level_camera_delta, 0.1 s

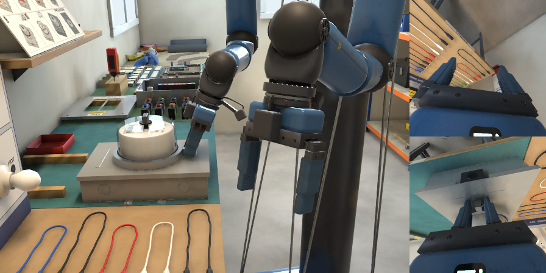R -50 383 956, -38 93 0, 0 0 -100, 30. L 88 273 505, -15 97 -19, 65 -5 -76, 94. Base. Camera 475, -1 35 94, 100 3 0

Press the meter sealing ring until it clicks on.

R500491500 L498495504501500500500 B500500500
